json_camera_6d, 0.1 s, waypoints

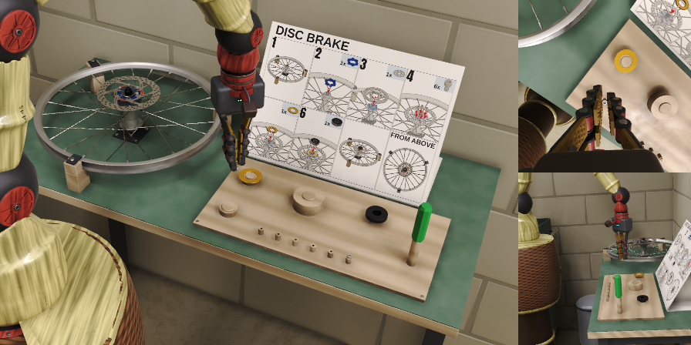R -45 -31 1396, -4 78 63, 95 -17 27, 7. Base. Camera 969, 4 -78 -63
{"arm": {"position": [-0.045, -0.031, 1.396], "rotation": [-0.316, -0.607, 0.729, 0.948, -0.172, 0.267], "gripper": 0.007}, "base": [0.000, 0.000, 0.000]}

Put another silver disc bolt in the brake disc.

{"arm": {"position": [-0.138, -0.098, 1.440], "rotation": [-0.636, -0.514, 0.575, 0.770, -0.376, 0.515], "gripper": 0.000}, "base": [0.001, 0.001, 0.000]}
